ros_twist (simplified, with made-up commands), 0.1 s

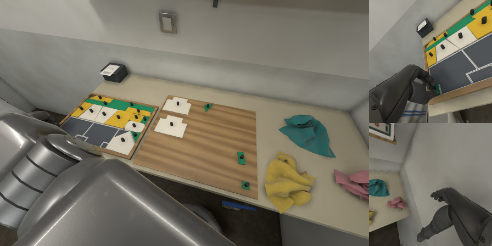R 347 -463 623, 0 0 -100, 87 -50 0, 96, tips 15 -12 123, 21 106 124, 4 106 125, -13 107 122, -28 104 102. L 45 790 40, 3 2 -100, -89 -46 -4, 5, tips 16 -37 124, 24 -58 126, 7 -57 125, -11 -43 56, -22 -42 51. Base. Head 33 52. Camera 53 42 601, 51 33 -79, 55 -84 0

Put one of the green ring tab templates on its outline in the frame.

right_twist: {linear: {x: 0.000, y: 0.000, z: 0.000}, angular: {x: 0.00, y: 0.00, z: 0.00}}
right_gripper: {position: 0.096}
right_thumb: {thumb_x: 0.000, thumb_y: 0.000, thumb_z: 0.000}
right_index: {index_x: 0.000, index_y: 0.000, index_z: 0.000}
right_middle: {middle_x: 0.000, middle_y: 0.000, middle_z: 0.000}
right_ring: {ring_x: 0.000, ring_y: 0.000, ring_z: 0.000}
right_little: {little_x: 0.000, little_y: 0.000, little_z: 0.000}
left_twist: {linear: {x: -0.010, y: 0.008, z: -0.003}, angular: {x: -0.05, y: 0.06, z: -0.17}}
left_gripper: {position: 0.000}
left_thumb: {thumb_x: 0.000, thumb_y: 0.000, thumb_z: 0.000}
left_index: {index_x: 0.000, index_y: 0.000, index_z: 0.000}
left_middle: {middle_x: 0.000, middle_y: 0.000, middle_z: 0.000}
left_ring: {ring_x: 0.000, ring_y: 0.000, ring_z: 0.000}
left_little: {little_x: 0.000, little_y: 0.000, little_z: 0.000}
cmd_vel: {linear: {x: 0.000, y: 0.000}, angular: {z: 0.00}}
head: {pan: 0.00, tilt: 0.00}
